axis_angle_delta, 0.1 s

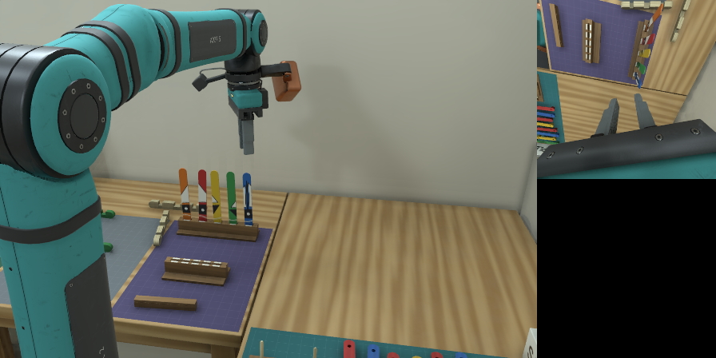R 573 -188 230, -1 -4 -100, 97 23 -1, 28. Camera -426 -215 594, 92 -2 -40, -1 -100 1

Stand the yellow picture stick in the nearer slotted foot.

position: 3.3 5.4 -2.0; rotation: 0.00 -0.02 -1.00 17.5
